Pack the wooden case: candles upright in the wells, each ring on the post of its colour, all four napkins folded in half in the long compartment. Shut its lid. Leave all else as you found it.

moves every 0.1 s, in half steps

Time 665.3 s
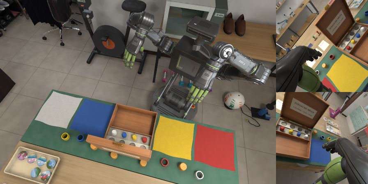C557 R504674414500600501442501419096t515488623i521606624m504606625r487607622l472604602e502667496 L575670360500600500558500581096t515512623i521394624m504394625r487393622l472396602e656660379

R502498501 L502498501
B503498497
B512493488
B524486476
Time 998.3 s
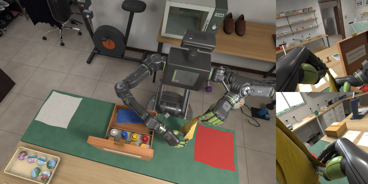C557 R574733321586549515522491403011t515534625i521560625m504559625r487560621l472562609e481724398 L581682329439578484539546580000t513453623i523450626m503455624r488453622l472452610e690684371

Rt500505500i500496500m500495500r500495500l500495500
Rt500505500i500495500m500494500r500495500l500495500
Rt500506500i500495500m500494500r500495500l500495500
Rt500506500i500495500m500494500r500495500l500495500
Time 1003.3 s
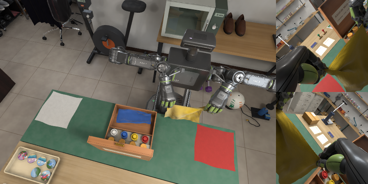C557 R551709363505598483522482404000t518548624i523557627m507549626r487547622l473549609e475678428 L602705353485598485559521578000t514452622i523449626m503455624r488453622l472452610e698683379

R491490515 L493510512501500494500
R493492512 L494506510500500496500
R495494509 L496504507
R497496505 L498502503499500497500
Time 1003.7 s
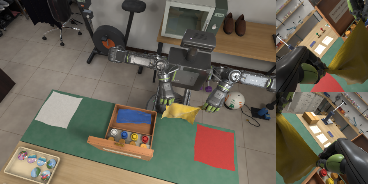C557 R550708365505598483522483404000t518548624i523557627m507549626r487547622l473549609e474678430 L600707355488598485560519578000t514452622i523449626m503455624r488453622l472452610e696681378

R498498503
hold
hold
hold
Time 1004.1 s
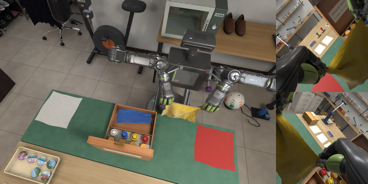C557 R550708365504598483522483404000t518548624i523557627m507549626r487547622l473549609e474679431 L600707355489598485560519578000t514452622i523449626m503455624r488453622l472452610e696681378

hold
R498498499
hold
hold
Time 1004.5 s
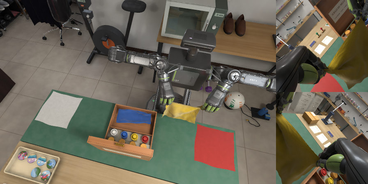C557 R550707365504598483522483404000t518548624i523557627m507549626r487547622l473549609e474679431 L600707355489598485560519578000t514452622i523449626m503455624r488453622l472452610e696681378

hold
hold
hold
hold
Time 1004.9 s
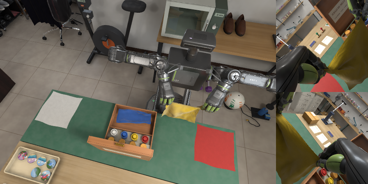C557 R550707365504598483522483404000t518548624i523557627m507549626r487547622l473549609e474679431 L600707355489598485560519578000t514452622i523449626m503455624r488453622l472452610e696681378

hold
hold
hold
L502500501500502500500
R501504503 L504506505501510498500
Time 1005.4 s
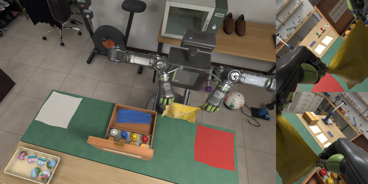C557 R550707365504598483522483404000t518548624i523557627m507549626r487547622l473549609e474679431 L600707355489598485560519578000t514452622i523449626m503455624r488453622l472452610e696681378

R502512504502500501500 L505512508503518499500
R502516504 L505516508503524499500
R502516501502500501500 L504518505501524498500
R500516500502500501500 L503518502501524498500
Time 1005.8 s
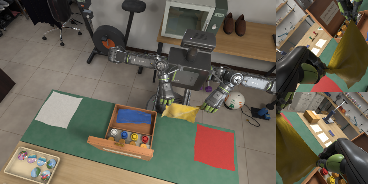C557 R550711366504599484523484404000t518548624i523557627m507549626r487547622l473549609e474679430 L601710357488599488571517568000t513452622i523450626m503455624r488453622l472452610e699686377

R499516502504500500500 L503518502502524497500e514520504
R500516500 L503518502502524497500
R500516500 L503518499501524498500
R499518497502500501500 L502520497501524498500
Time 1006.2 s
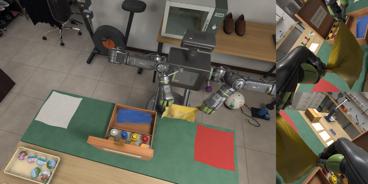C557 R551714366503599486523486404000t518548624i523557627m507549626r487547622l473549609e473680429 L601714357488599491583515554000t513451622i523450626m503454624r488453622l472452610e701690377

R497518493 L501520494501524498500
R496520491504498500500 L500520488501526498500
R496520488 L499522486501526498500
R493522484503498499500 L499522483499524497500
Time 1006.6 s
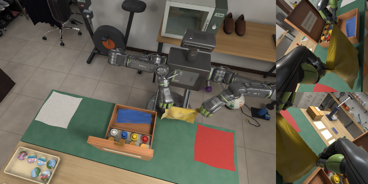C557 R550719365503599488524488404000t518548624i523557627m507549626r487547622l473549609e473682427 L601719356488599495591514539000t513451622i523449626m503454624r488453622l472452610e702695376

R493520481502498501500 L500522481500524496500
R493522481502498501500e500506493 L498524480502524497500
R493522481502496501500 L499526478501522498500
R492524479501496503500 L500528477499520497500
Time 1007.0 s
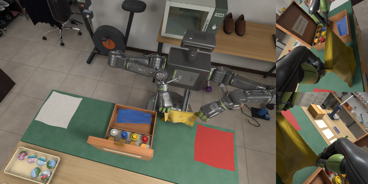C557 R550723361503599490526489404000t519549624i523557627m507549626r487547622l473549609e473683425 L600724352489599497597512523000t513451622i523449626m503454624r488453622l472452610e700698373

R491526476 L498528476499520497500
R491528473500498504500 L496530472499522497500
R490530470500496504500 L498532468499520497500
R489532468500496504500 L497532466498518499500e488510486
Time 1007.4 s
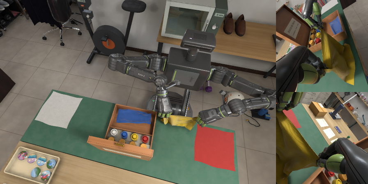C557 R548730355500600490528491405000t519549624i523557627m507549626r487547622l473549609e474686421 L599731346490599499599510508000t514451622i523449626m503454624r488453622l472452610e698702369

R490532466499496506500 L497532466498518499500
R491530469499496506500 L497532466499516497500
R489530468499498506500 L497530466499514497500
R489528468499498506500 L496528467498514499500
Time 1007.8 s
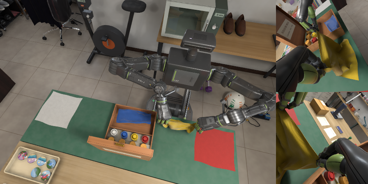C557 R547737348496599490531492405000t519549624i523557627m507549626r487547622l473549609e475689416 L598738339490600500599510497000t514451622i523448626m503454624r488453622l472452610e694704365

R491526469499498506500 L497528470500512500500
R490528470499498506500e506506483 L498528468501510498500
R490526470499498506500 L498528468499508497500
R490526470500496507500 L497526470498508499500
